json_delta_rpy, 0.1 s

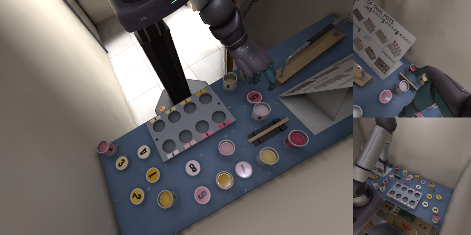R 482 176 216, -4 11 -99, 97 26 -1, 96, tips 15 -12 123, 23 106 124, 6 106 125, -10 40 66, -21 39 60. Base. Camera 733 -88 697, -47 -2 -88, 43 87 -25

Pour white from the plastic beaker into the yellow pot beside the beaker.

{"arm": {"position": {"x": -9.8, "y": 9.4, "z": -9.6}, "rotation": {"roll": -1.7, "pitch": -0.2, "yaw": 0.8}}}
